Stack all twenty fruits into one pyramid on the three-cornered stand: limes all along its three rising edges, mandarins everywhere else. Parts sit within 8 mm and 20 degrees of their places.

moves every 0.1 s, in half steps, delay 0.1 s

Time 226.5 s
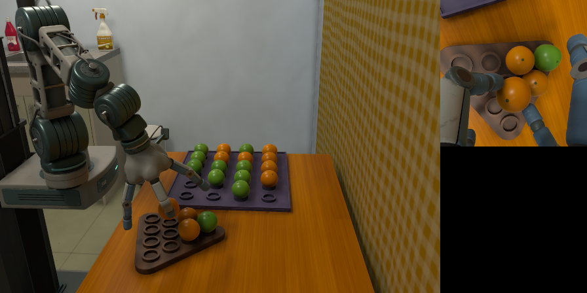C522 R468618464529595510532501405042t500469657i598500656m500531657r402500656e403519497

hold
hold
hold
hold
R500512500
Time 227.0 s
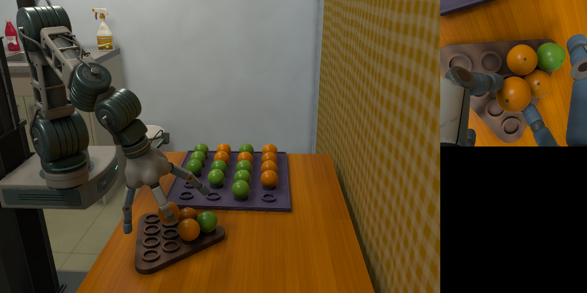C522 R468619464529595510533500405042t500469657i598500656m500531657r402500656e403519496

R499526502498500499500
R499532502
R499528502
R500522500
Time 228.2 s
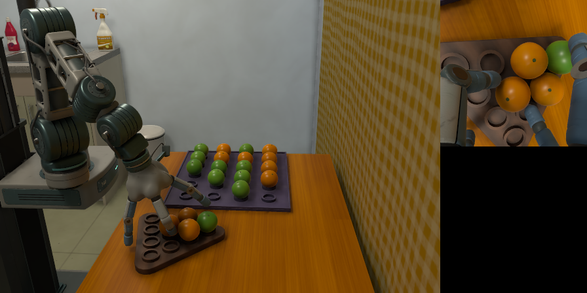C522 R468627464529595510533500405055t500462657i606500651m500537658r393500651e407520493

R500498500i514500490r487500491
R500486500t500500501i511500491r489500491
R502470501i508500493
R512454510500496503500r494500495
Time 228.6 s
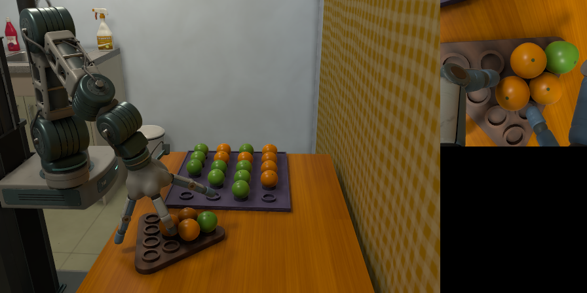C522 R468624464529595510532499405057t500462658i621500640m500538658r379500641e405520495

R527448526499492504500i503500498
R551454544496486507500
R567466560496480510500
R576480568495478512500
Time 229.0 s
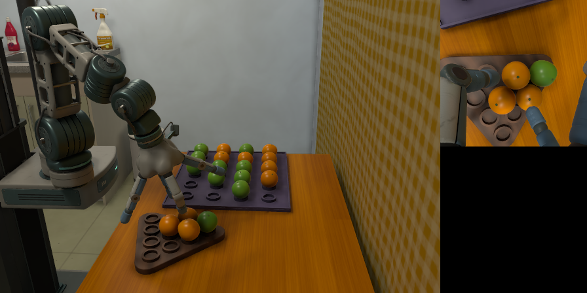C522 R477615473523597510542500409057t500462658i624500638m500538658r376500638e408519500

R577488570495478512500
R578494572494476510500
R578498572492476512500
R579498574492476512500
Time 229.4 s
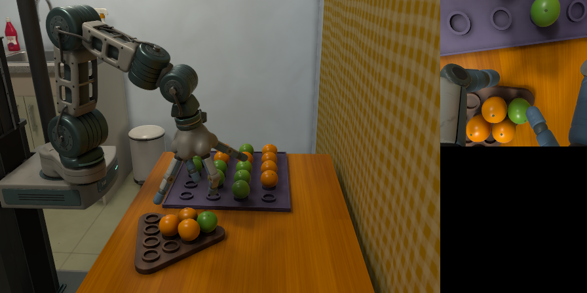C522 R493613488513599509556500417057t500462658i624500638m500538658r376500638e423520504

R578498572492478509500
R578500572492478509500
R578500572491476508500
R578500572491476508500e579526534
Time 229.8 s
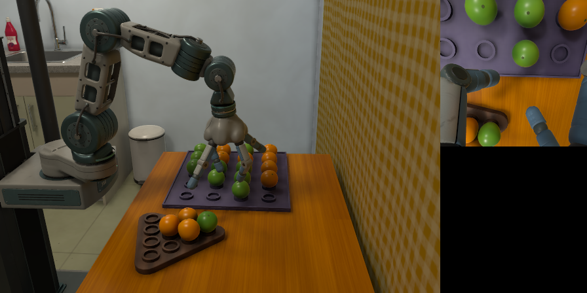C522 R510613503504600505570500428057t500462658i624500638m500538658r376500638e440523510

R576500571489478509500
R576504571489478509500
R578508572489478506500
R567514563490480505500
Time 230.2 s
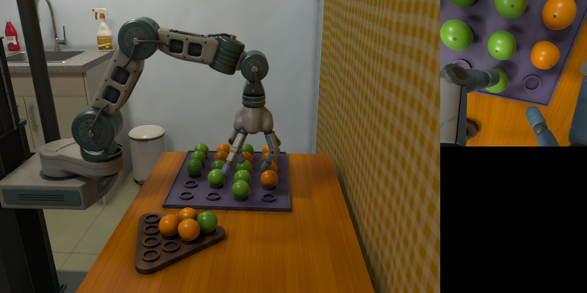C522 R526613518497600497581501441057t500462658i624500638m500538658r376500638e457531520

R555518550492484503500
R537522534493488502500
R520524520
R508516507498498499500
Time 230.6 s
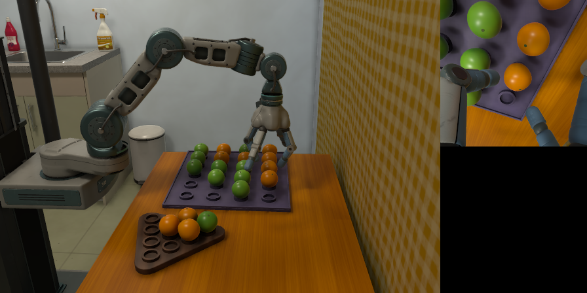C522 R534618526495600492585500448057t500462658i624500638m500538658r376500638e467538528

hold
hold
hold
R498518499
R500536500
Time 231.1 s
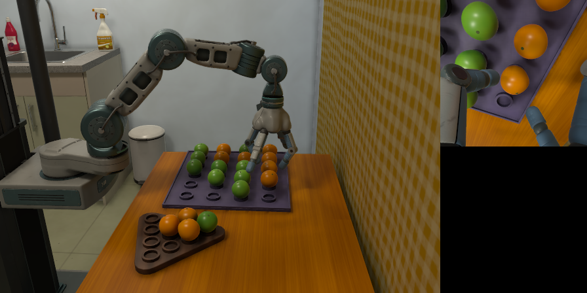C522 R535619526496600492586500448057t500462658i624500638m500538658r376500638e467538528

R500544500
R500538500t500506500m500495500
R498526499
R500514500t500506500m500495500
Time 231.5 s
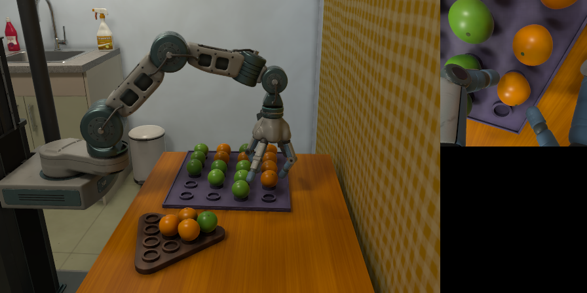C522 R534627526496600492586500448053t500465658i624500638m500536658r376500638e469540528

R500506500t500506500m500495500
Rt500501500m500495500
Rm500495500
Rt500504498m500496498
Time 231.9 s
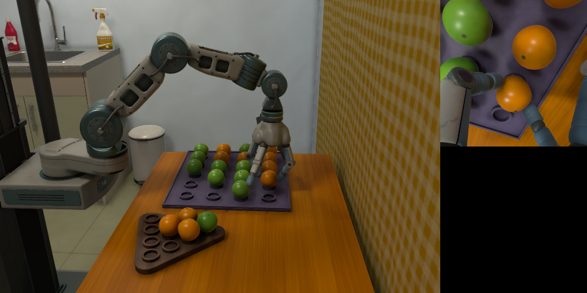C522 R534629526496600492586500448044t500468658i624500638m500532658r376500638e469540528

Rt500508497i497500503m500493497r503500502
R500500500t500509497i493500506m500492496r507500506
Ri493500506m500491497
R500496500t500506498i493500506r507500505
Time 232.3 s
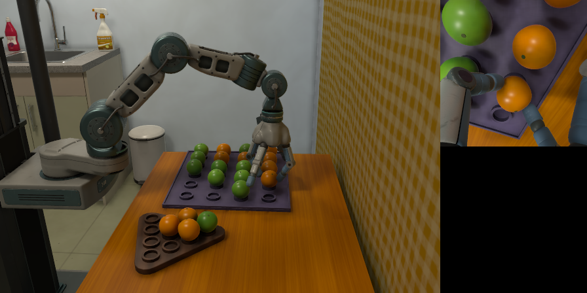C522 R534629526496600492586500448042t500471657i620500642m500531657r380500642e469540528

R500484500i493500505r507500505
R498468499i493500505r507500505
R490448494500496500500i493500505r507500505
R478434483499490502500i493500505r507500505
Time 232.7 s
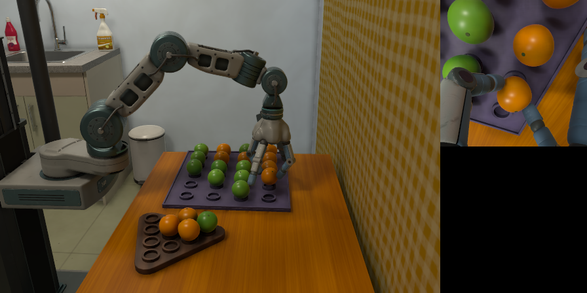C522 R534624526496600492586500449041t500471657i612500648m500531657r388500648e467538528

R452438467499482502500i493500505r507500504
R430454450497474503500i496500503r507500504
R413470438495468503500i500500499r507500504
R409484437495464503500i503500498r507500503
